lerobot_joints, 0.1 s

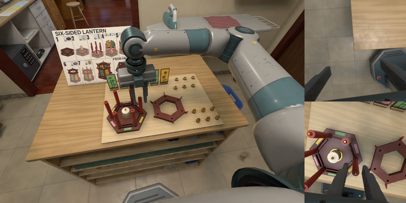R joints 87 26 -84 115 -91 96 -90, 510 -59 125, 0 0 -100, 0 -100 0, 36. L joints -9 113 14 127 110 -80 40, 409 443 228, 0 0 -100, 0 -100 0, 128. Torso joints 657. Base. Head -14 50. Camera 129 -17 577, 62 -16 -77, -25 -97 0
{"right_j1.pos": 86.7, "right_j2.pos": 25.5, "right_j3.pos": -83.8, "right_j4.pos": 115.2, "right_j5.pos": -90.9, "right_j6.pos": 95.7, "right_j7.pos": -90.3, "right_grip.pos": 28, "left_j1.pos": -9.5, "left_j2.pos": 112.7, "left_j3.pos": 14.2, "left_j4.pos": 126.9, "left_j5.pos": 110.3, "left_j6.pos": -79.7, "left_j7.pos": 39.9, "left_grip.pos": 100, "t1.pos": 657.2, "forward.pos": 0.0, "left.pos": 0.0, "turn_left.pos": 0.0, "pan.pos": -14.3, "tilt.pos": 50.3}

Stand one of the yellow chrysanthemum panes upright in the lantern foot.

{"right_j1.pos": 89.1, "right_j2.pos": 25.3, "right_j3.pos": -82.1, "right_j4.pos": 114.6, "right_j5.pos": -87.8, "right_j6.pos": 97.3, "right_j7.pos": -88.4, "right_grip.pos": 28, "left_j1.pos": -9.4, "left_j2.pos": 112.6, "left_j3.pos": 14.2, "left_j4.pos": 126.9, "left_j5.pos": 110.3, "left_j6.pos": -79.8, "left_j7.pos": 39.9, "left_grip.pos": 100, "t1.pos": 657.2, "forward.pos": 0.0, "left.pos": 0.1, "turn_left.pos": 0.0, "pan.pos": -14.3, "tilt.pos": 50.3}
